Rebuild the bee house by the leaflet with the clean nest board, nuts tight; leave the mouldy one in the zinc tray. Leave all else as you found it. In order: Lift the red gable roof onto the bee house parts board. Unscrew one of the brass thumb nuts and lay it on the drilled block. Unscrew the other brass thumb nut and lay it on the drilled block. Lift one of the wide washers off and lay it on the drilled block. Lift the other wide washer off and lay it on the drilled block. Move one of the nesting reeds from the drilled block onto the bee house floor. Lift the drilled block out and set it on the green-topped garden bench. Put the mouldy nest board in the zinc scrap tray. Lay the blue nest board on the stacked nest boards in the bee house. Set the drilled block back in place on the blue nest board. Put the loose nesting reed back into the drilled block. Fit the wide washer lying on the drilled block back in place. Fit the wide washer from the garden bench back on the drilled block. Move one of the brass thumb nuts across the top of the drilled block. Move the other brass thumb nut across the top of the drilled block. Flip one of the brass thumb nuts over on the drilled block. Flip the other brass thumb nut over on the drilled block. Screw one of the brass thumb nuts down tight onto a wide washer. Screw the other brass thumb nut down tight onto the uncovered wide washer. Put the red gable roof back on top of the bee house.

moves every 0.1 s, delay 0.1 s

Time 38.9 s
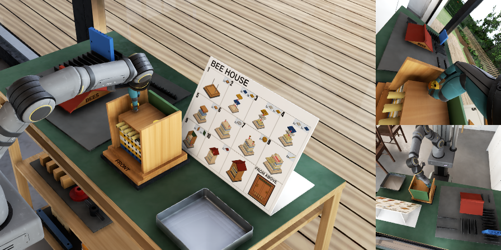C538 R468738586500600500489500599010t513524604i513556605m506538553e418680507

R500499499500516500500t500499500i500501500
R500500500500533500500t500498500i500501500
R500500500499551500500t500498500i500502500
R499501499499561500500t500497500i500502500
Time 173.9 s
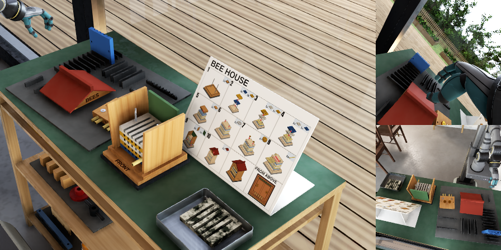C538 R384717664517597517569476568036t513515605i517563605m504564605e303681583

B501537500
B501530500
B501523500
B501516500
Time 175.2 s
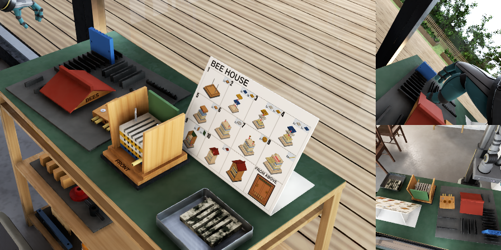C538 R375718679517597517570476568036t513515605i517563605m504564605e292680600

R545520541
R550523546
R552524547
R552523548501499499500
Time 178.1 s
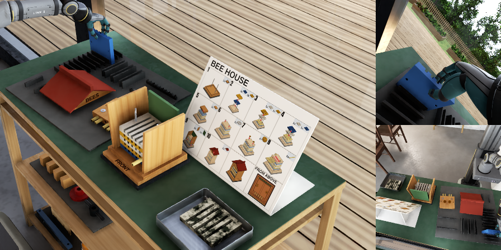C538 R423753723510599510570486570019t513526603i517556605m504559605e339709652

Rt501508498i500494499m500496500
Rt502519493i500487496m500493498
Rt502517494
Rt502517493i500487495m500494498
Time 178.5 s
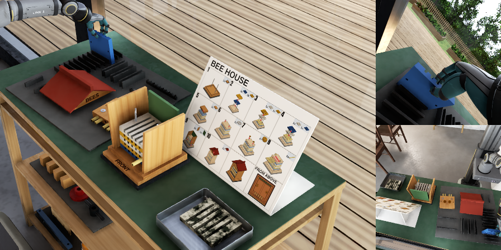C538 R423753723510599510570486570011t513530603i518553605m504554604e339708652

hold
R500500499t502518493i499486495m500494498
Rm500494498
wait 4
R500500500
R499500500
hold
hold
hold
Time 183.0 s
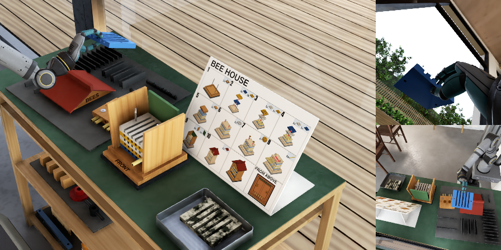C538 R435716643574525563519403516011t512530603i518552605m504554605e333687605

B480455501
B476448501
B473442501
B471438500
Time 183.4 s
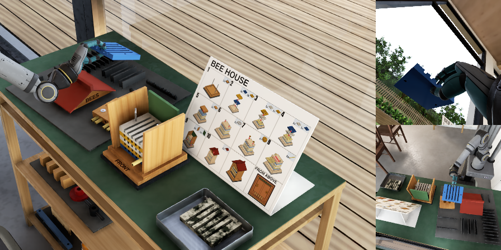C538 R441716623574525563519403516011t512530603i518552605m504554605e337687587

B471435500
B470434500
B470434501
B471437501
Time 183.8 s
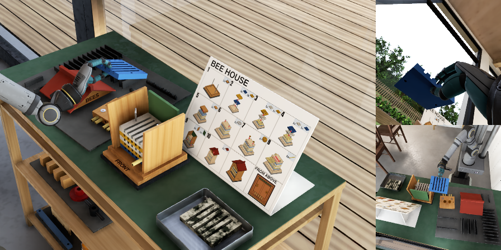C538 R448716595574525563519403516011t512530603i518552605m504554605e344687560

Rt504519492 B474441501
B476447500
B479454500
B483463500
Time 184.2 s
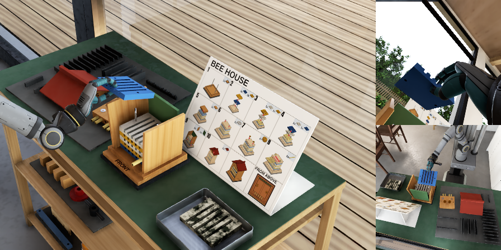C538 R454716570573525563519403516011t513530603i518552605m504554605e351687535

B488473500
B493483500
hold
hold
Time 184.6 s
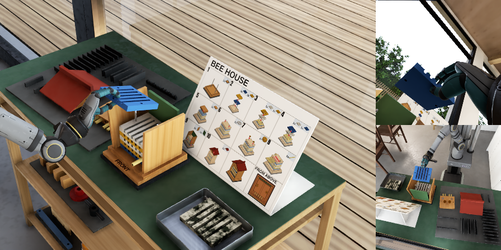C538 R457716560573525563519403516011t513530603i518552605m504554605e354687522

hold
hold
hold
R509505506504501497500
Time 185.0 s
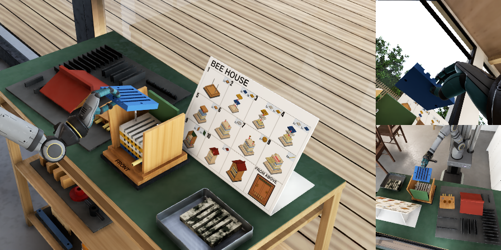C538 R457716560573525563519403516011t513530603i518552605m504554605e354687522

R519510513507501493500
R527517519511502491500
R528521519511502490500
R519525514510502491500
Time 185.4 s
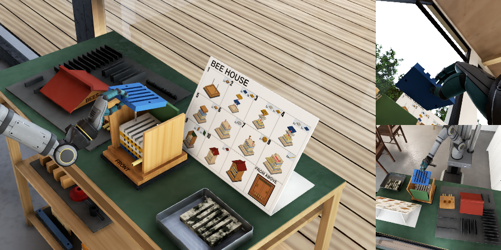C538 R463719565576514564512401507011t514530603i518552605m504554605e362692522

R510528507507501493500
R502529502505501495500
R500530500503500496500
R500530500503500497500
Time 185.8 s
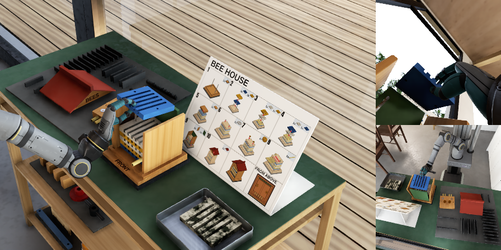C538 R467729567577502563504400499011t514530603i518552605m504554605e373703522

R500528500502500497500
R500519500502500498500
hold
hold
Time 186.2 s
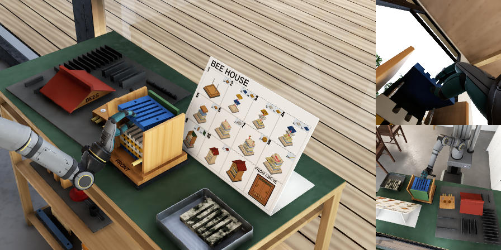C538 R467738567577498563500400496011t514530603i518552605m504554605e378711523

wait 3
R500501501499500499500
R500502501499499498500
hold
R500502500
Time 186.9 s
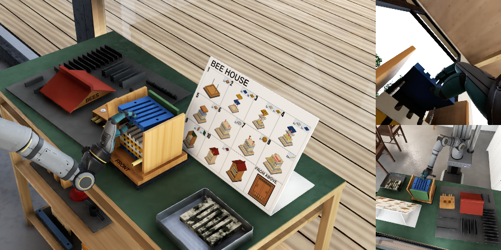C538 R467738567577497564499400497011t514530603i518552605m504554605e379712523

R500503500
R500504500
R500505500
R500504500
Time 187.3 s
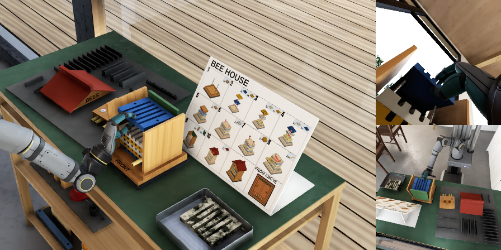C538 R467739567577497564499400497011t514530603i518552605m504554605e379713523

R500503500
hold
hold
hold
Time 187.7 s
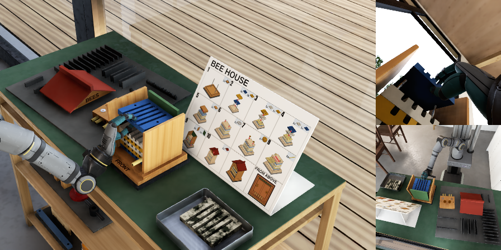C538 R467741567577497564499400497011t514530603i518552605m504554605e380714523

R500502500
R500503500
R500505500
R500504500
R500503500
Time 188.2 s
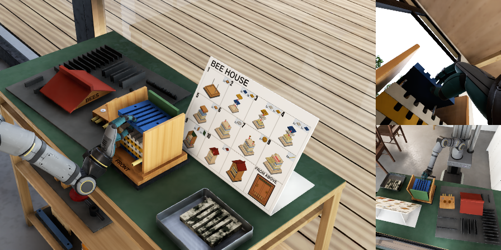C538 R467742567577497564499400497011t514530603i518552605m504554605e380714523

hold
hold
Rt503518493i499486495
hold
R500499500499500500500t502514495i499489496m500495498
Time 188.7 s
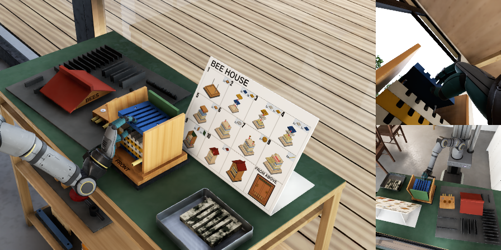C538 R467742567577497564499400497011t514530603i518552605m504553605e380715523

R499498500496500503500t501505499i500496499m500498500
R499497500493500506500t499500500i500501500m500501500
R500496500492500508500t500499500
R501498501492500509500t500501500i500499500
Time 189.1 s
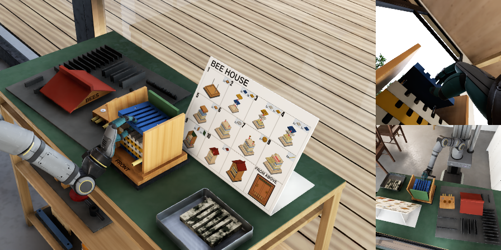C538 R467742567577502564502400501013t514528604i518553605m504554605e379712523

R501499501492500509500t500501499i500500499
R501501501492500509500t500499499i500503500m500503500
R501501501492500509500t500493500i500508500m500507500
R501503501493500509500t499490500i500508500
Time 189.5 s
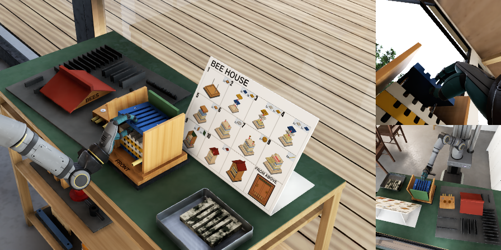C538 R467742567576516563512401510015t514527604i518554605m504555605e375706523

R501503501493500508500t499492501i500504501m499504501
R501505501494500507500t499496501
R501505500494500507500
R501505500495500506500
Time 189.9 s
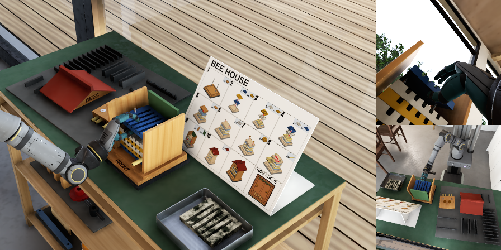C538 R467744568573529562522404519031t513518604i518561606m504561605e373703524

R500503500496500505500
R499503500497500504500
R498502499
R497501498
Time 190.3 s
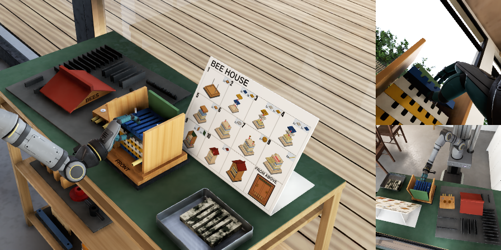C538 R467746568571537560528407524031t513517605i518560606m503561606e371701524

R497501497
R497502497
R497503497
R497503497
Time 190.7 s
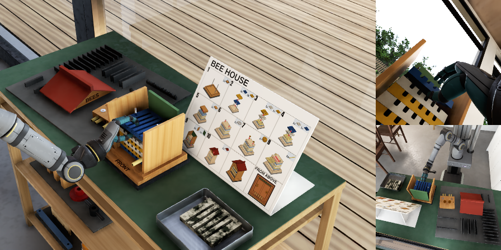C538 R466746567571538560529407524030t513518605i518560606m503561606e371700524

R495502496
R493501494
R487499489
R482498485
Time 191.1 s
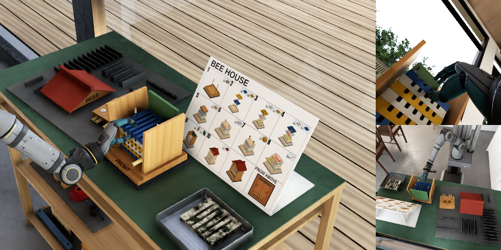C538 R465747565571538559529407524030t513518605i518560606m503561606e370700523

R485498488
hold
R499500499
hold
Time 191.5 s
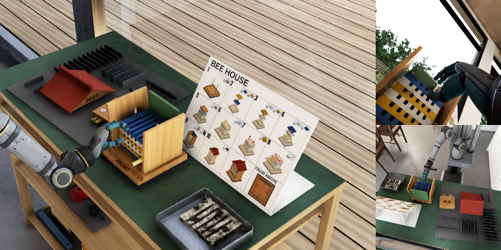C538 R460747561571538559529407524030t513518605i518560606m503561606e367697522

hold
Rt500499500i499502500m500499499
Rt500493501i499509501m500492495
Rt500483501i497519501m501479480
Rt500476499i496524498m502478468
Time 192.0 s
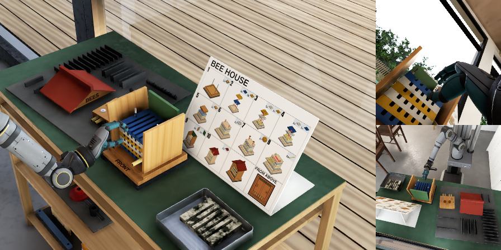C538 R460747561571538560529407524033t512515605i517566607m503556603e367697522

Rt500477498i496520497m502485465
Rm501494478
Rm500500489
Rm500500495
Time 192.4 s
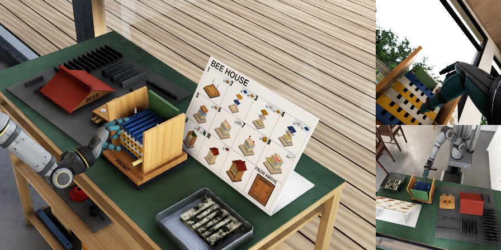C538 R460747561571538560529407524059t512491604i513588604m505536566e367697522

hold
hold
hold
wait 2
R498495498504493508500t500507501i499493501
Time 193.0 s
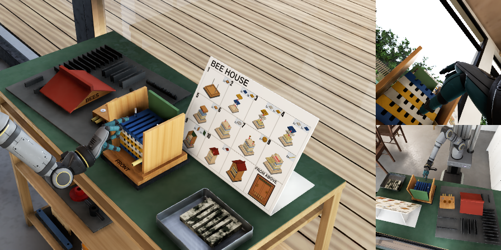C538 R460747561571538560529407524061t512490603i513589604m505537562e367697522

R495490496508486518500t500512501i499487501
R492483493513477530500t500516501i500484501
R490480493516471539500t500513500i500486500
R489481497517469546500t500512500i500487500
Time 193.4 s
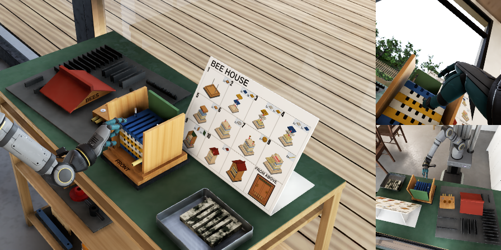C538 R457743561549545575546414522041t513502605i513575605m505537562e366696520

R488485502515471552500t500514500i500487500
R487491512511475556500t500513500i500488500
R487496519506479558500t500510500i500489500
R486501525501484560500t500509500i500495500
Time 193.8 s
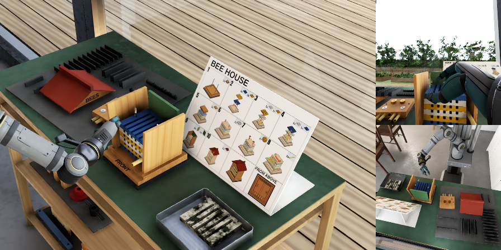C538 R451739562491543590581450532019t513517605i513560605m505537562e367697518

R485503528497489561500t500502500i500496500
R483503529492495561500t500503500
R482503530487501560500t500502499i500496499
R483504531483508559500t501510497i502489497m500500498
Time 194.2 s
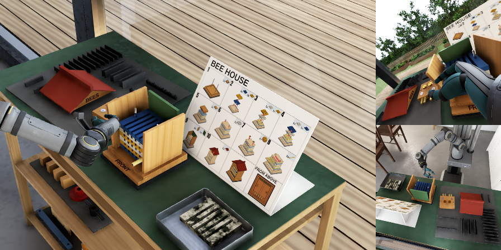C538 R444739572454525585589517543011t513522605i513555605m505537562e369699523

R484505532480515557500t500502500i500498500m499500500
R485506533477522553500t501509498i501492498m500500499
R486507533475528549500t500497502i499506502m500500501
R487507535474535543500
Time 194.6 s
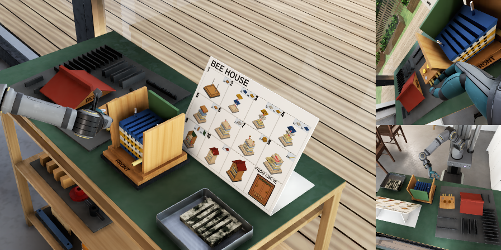C538 R438741583457515589560578516001t513529603i514548604m505537562e366696531

R488507535474541538500t499495501
R487507537476547532500
R487508538479552526500
R487512539483556519500
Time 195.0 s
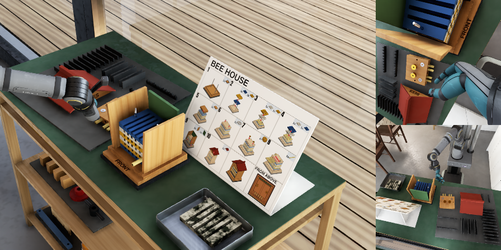C538 R435744596494531595516594470008t513525604i513554606m505537562e357691540

R488518538486556514500
R490536530490546508500
R494553521494532505500
R497560510497517502500
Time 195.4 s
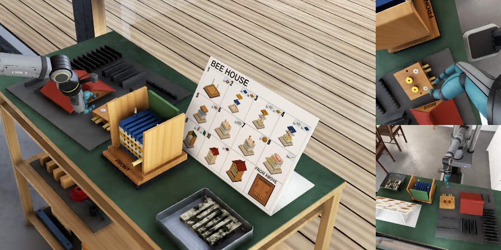C538 R432753607542548577477588458008t512525604i513554606m505537562e348688550

R499553503
R499534499
hold
hold
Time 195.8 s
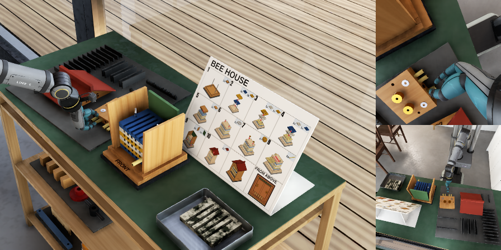C538 R432770609549550572472587459008t512525604i513554606m505537562e350692556

hold
hold
R509501508495500504500
R516503516491500507500
R521505521489500508500
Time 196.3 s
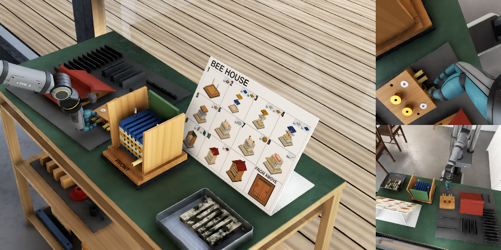C538 R433770609549551571472586458008t512525604i513554606m505537562e351693556

R519505520491500506500
R515503515494500504500
R510502511t500502500i500496500
R506502506t500504500
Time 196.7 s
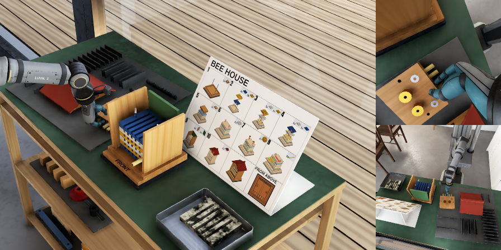C538 R439772616544563564465578448008t512525604i513554606m505537562e359705565

R502503502i500498499
R500504499t500504500
R499504498502500499500t500504500
R499504498507500495500i500501500
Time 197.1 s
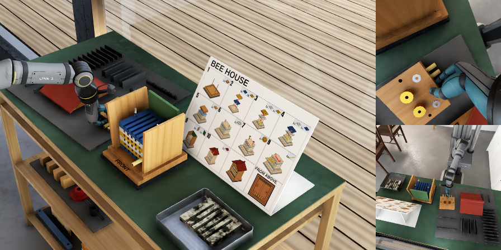C538 R440774618543564564464577447004t513528604i513552605m505537562e360708566

R499504498513500491500t500500499i500501500
R499504498517500488500t500504498i500497499m500500499
R500505498519500488500t501506498i501496499m500500497
R500504498519500487500
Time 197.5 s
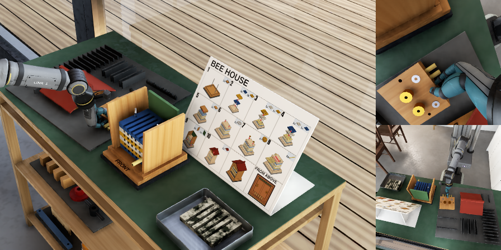C538 R440774617548551571471586458002t513529604i513549604m505537562e358702562

R500504498518500488500i500499500m500500497
R500503498512500491500t501506499i500498500m500500497
Rt500506498i500496499m500500498
Rt501507498i501494498m500500498
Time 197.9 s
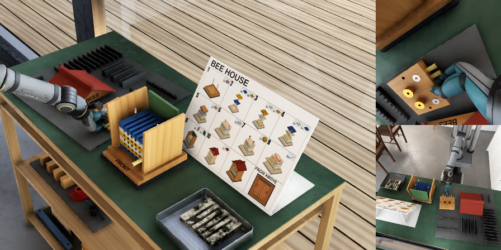C538 R440774617554528580484596477000t513532603i514548604m505536558e358697554

Rt500508498i501493498m500500498
hold
Rt501506498i501495498
R501500501t500502499i500499499m500500501
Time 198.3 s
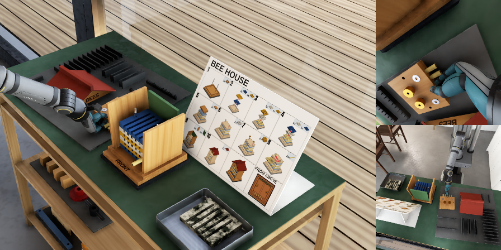C538 R440775617554527580485596478000t513532604i514546604m505536555e358696553

R501498501500500500500t500500499i500501500
R501496502497500502500t500499500i500502500
R501494503494500505500t500498500i500502500
R502493503490500507500t500497500i500502500
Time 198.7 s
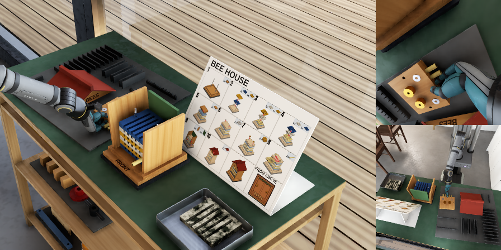C538 R440774617554529579484596476000t513531604i514549605m505536556e358696554

R503493503486500510500
R503495503484500511500i500500499
R503496503483501511500
R502498503484500510500
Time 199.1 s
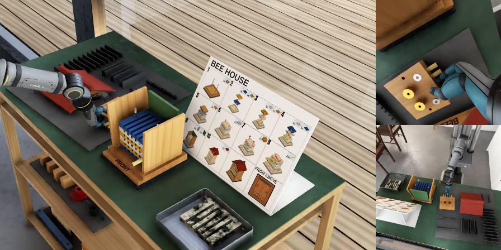C538 R441773618549547573473588461003t513528604i513552605m505536556e357700560

R502499502486500509500t500500501i499503501m500500506
R501500501491500506500t500502501
R500502499i500503501
R499503498499500501500t500504500
